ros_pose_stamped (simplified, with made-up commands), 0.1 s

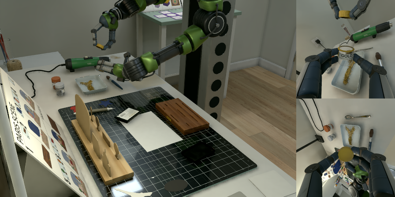R 379 -99 170, 54 31 -78, -83 2 -56, 28, tips 0 -24 145, 12 21 146, -12 21 146. L 403 -21 92, 48 -87 -9, -70 -32 -64, 28, tips 0 23 144, 12 -22 145, -12 -23 146. Base. Camera 817 1213 634, -40 -78 -47, -89 46 0
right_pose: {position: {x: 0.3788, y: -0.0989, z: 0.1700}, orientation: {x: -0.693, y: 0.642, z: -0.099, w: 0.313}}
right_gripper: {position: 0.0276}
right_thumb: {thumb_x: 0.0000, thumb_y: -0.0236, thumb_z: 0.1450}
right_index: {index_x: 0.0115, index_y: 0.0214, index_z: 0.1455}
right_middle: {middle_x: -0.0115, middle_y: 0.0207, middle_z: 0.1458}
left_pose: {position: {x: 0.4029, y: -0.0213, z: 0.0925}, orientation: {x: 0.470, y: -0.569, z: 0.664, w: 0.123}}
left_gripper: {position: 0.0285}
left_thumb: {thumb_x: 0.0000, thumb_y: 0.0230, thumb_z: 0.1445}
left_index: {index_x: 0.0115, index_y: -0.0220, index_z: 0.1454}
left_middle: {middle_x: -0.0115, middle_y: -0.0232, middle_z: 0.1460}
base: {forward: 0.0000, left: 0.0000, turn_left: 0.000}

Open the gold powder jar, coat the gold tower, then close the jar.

right_pose: {position: {x: 0.3793, y: -0.0990, z: 0.1699}, orientation: {x: -0.693, y: 0.642, z: -0.099, w: 0.312}}
right_gripper: {position: 0.0127}
right_thumb: {thumb_x: 0.0000, thumb_y: 0.0039, thumb_z: 0.1332}
right_index: {index_x: 0.0115, index_y: 0.0000, index_z: 0.1373}
right_middle: {middle_x: -0.0115, middle_y: 0.0013, middle_z: 0.1385}
left_pose: {position: {x: 0.4029, y: -0.0212, z: 0.0921}, orientation: {x: 0.470, y: -0.568, z: 0.665, w: 0.123}}
left_gripper: {position: 0.0135}
left_thumb: {thumb_x: 0.0000, thumb_y: -0.0054, thumb_z: 0.1318}
left_index: {index_x: 0.0115, index_y: -0.0004, index_z: 0.1375}
left_middle: {middle_x: -0.0115, middle_y: -0.0008, middle_z: 0.1375}
base: {forward: 0.0000, left: 0.0001, turn_left: 0.000}
